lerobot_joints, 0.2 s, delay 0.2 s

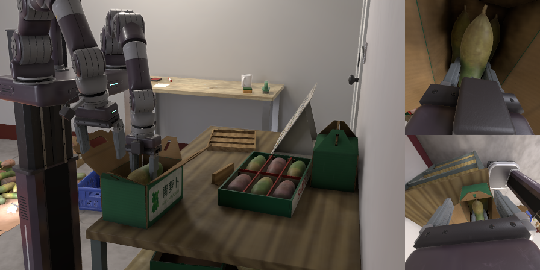R joints 23 35 31 67 11 53 -131, 489 -339 247, -3 17 -98, -98 -18 0, 94. L joints -40 66 14 62 -1 39 -40, 448 -128 108, -1 2 -100, -98 -18 1, 52. Torso joints 950. Base. Camera 1285 -1143 599, -51 82 -27, 84 53 2
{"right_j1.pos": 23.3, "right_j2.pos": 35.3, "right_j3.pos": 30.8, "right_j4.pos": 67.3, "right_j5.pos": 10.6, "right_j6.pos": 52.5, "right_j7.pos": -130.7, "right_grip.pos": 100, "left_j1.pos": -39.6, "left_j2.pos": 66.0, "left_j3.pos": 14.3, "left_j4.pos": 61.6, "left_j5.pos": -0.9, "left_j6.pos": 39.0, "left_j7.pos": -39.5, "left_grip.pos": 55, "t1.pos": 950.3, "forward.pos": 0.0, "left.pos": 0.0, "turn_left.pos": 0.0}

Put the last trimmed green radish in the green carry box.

{"right_j1.pos": 23.3, "right_j2.pos": 35.3, "right_j3.pos": 30.8, "right_j4.pos": 67.3, "right_j5.pos": 10.6, "right_j6.pos": 52.5, "right_j7.pos": -130.8, "right_grip.pos": 100, "left_j1.pos": -39.6, "left_j2.pos": 72.1, "left_j3.pos": 14.3, "left_j4.pos": 57.4, "left_j5.pos": -0.5, "left_j6.pos": 36.5, "left_j7.pos": -39.8, "left_grip.pos": 49, "t1.pos": 950.5, "forward.pos": 0.0, "left.pos": 0.1, "turn_left.pos": 0.0}
